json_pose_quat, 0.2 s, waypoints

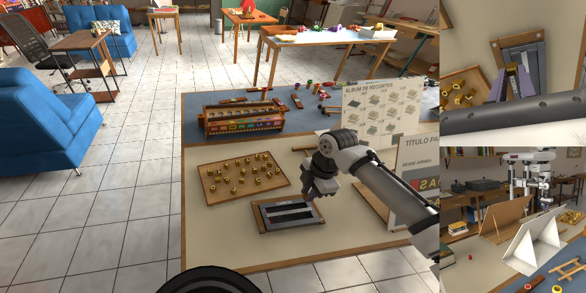R 539 -338 77, 1 -1 -100, -100 -3 -1, 20. Base. Head -8 43. Camera 252 -12 600, 72 -10 -69, -14 -99 0
{"arm": {"position": [0.539, -0.338, 0.077], "rotation": [0.000, -0.718, 0.697, -0.007], "gripper": 0.020}, "base": [0.000, 0.000, 0.000], "head": [-0.141, 0.755]}

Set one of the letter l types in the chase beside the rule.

{"arm": {"position": [0.532, -0.340, 0.063], "rotation": [0.000, -0.715, 0.699, -0.006], "gripper": 0.000}, "head": [-0.136, 0.755]}
